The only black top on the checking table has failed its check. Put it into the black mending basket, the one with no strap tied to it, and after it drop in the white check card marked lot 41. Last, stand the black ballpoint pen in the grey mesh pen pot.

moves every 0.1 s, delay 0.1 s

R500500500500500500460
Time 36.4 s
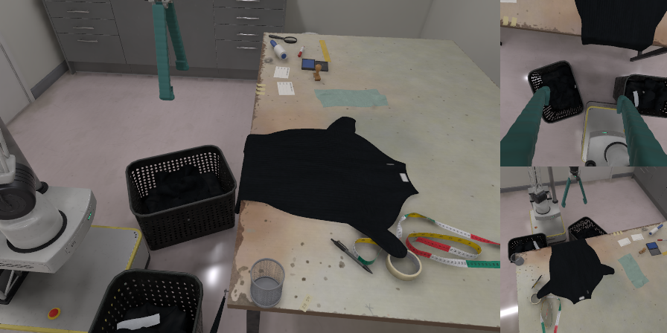C543 R437644507500600500492500400190e323531447

R507501498500499500460
R517503494500498499460
R530506490500496499460
R541508486501494498460
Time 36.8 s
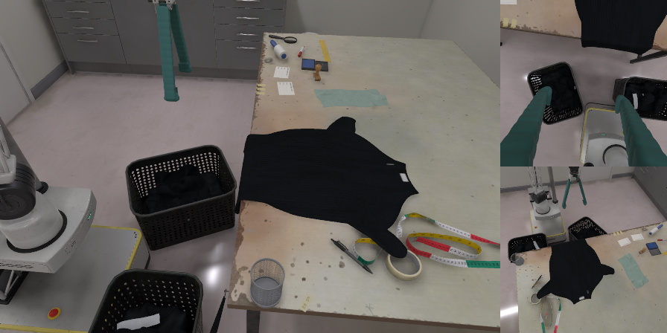C543 R443645505501600500496500400173e327532448

R550510483501493497460
R552510482500493496460
R553510482500492496460
R553511482500492496460
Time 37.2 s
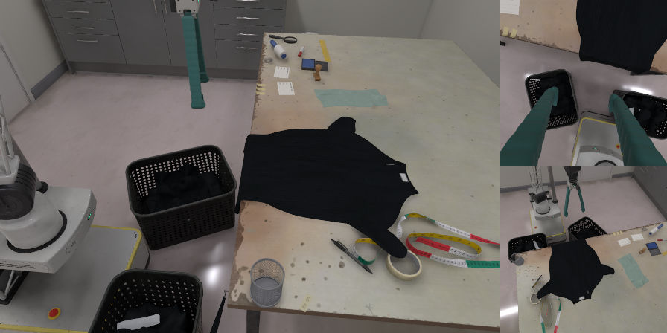C543 R462649499503600502505502400142e337534450

R554510482500493496460
R554510482499493495462
R553510482499492495500
R553510482500492495500
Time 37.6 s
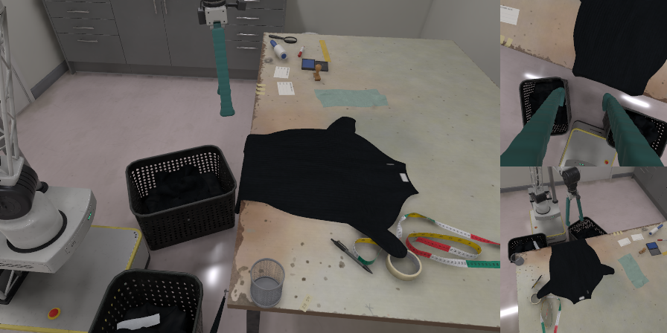C543 R487654491506600504518502402101e357539451

R554511482500493495500
R553511482500493496500
R553510483500493496500
R553510483500493495500
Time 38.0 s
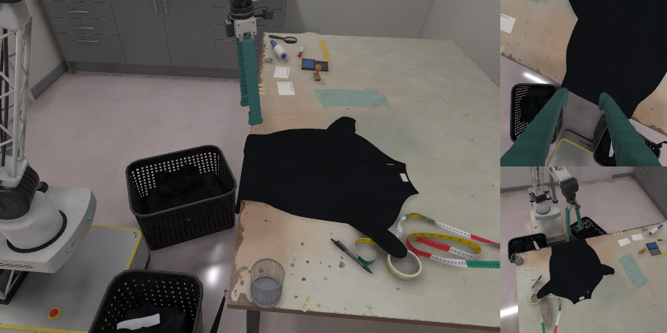C543 R509658483510599506528503404090e374546450

R552510482500493495500
R552510482500492495500
R554511482500492496500
R553512483500493496500
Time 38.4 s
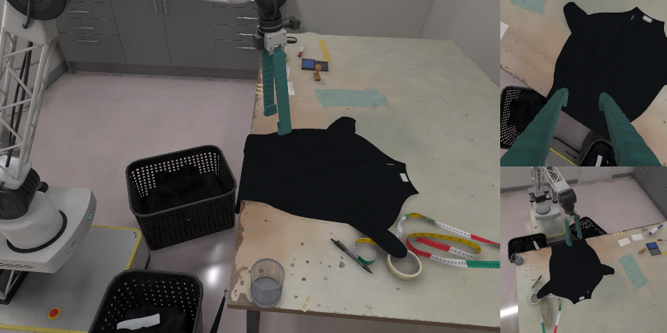C543 R531662476513599508539502408090e391554448

R552516483500493496500
R550518484501493495500
R548525484501494496500
R543532485500495496500
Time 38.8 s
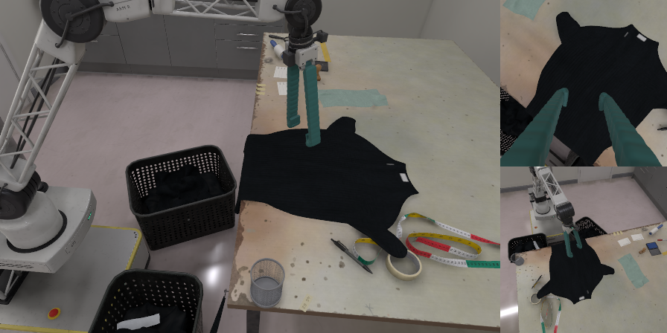C543 R552670468515598510548501412090e408566445

R534541489500497497500
R523546492
R514546496500500498500
R509539498
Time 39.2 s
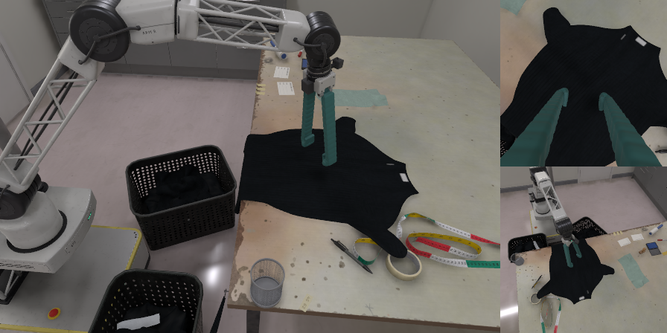C543 R564689465516598511551501414090e418574444

R505528498
R503522499
R501517500
R500514500
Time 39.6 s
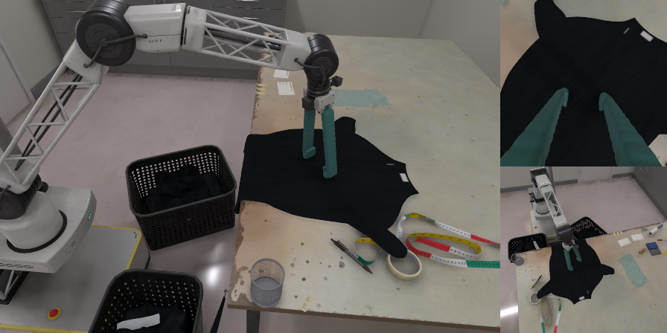C543 R565699464518598511551500414090e420576444

R499510500
R500509500
hold
R500509500
hold
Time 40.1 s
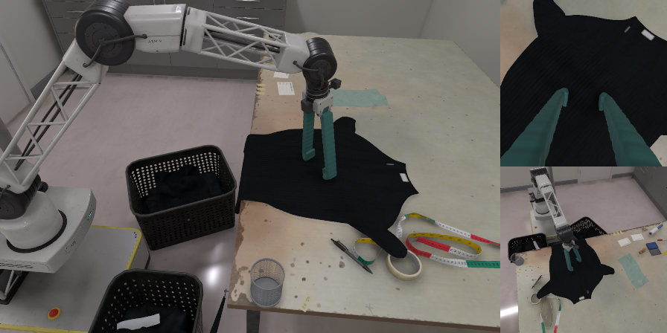C543 R565700464518598511551500414091e420576444

R500508500
R500504500
R500501500500500500490
R500500500500500500490
R500501500500500500490
R500501500
R500501500500500500490
